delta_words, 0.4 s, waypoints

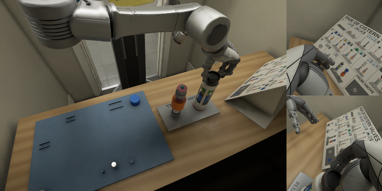R 243 393 391, -1 100 -1, 95 1 31, 54, tips 13 16 134, 25 86 135, 7 86 135, -11 44 71. L 376 467 603, 23 46 -86, -97 0 -26, 104, tips 9 10 133, 25 -112 135, 6 -113 135, -11 -113 131. Base. Camera 600, -3 79 61, 100 3 0

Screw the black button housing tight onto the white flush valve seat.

R up 1 tipaway 1 ccw 39t499500500i500500500m500500500r500500500 L right 0i500500500m500500500 B500500500
